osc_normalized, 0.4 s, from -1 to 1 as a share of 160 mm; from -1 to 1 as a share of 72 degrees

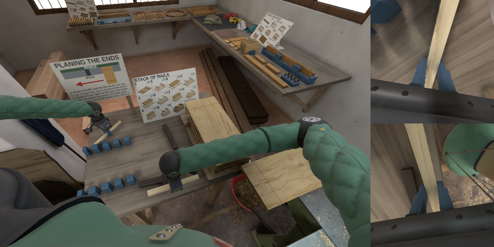R 357 142 874, 0 0 -100, -83 -56 0, 21. L 569 670 796, 0 0 -100, 22 98 0, 21. Base. Head 16 49. Camera 137 30 1579, 63 18 -76, 27 -96 0

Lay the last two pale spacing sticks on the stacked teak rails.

[0.001, -0.001, 0.000, 0.000, 0.000, 0.000, 1.00, 0.006, 0.016, 0.079, 0.003, 0.001, 0.000, 0.99, 0.000, 0.000, 0.000, 0.000, 0.000]
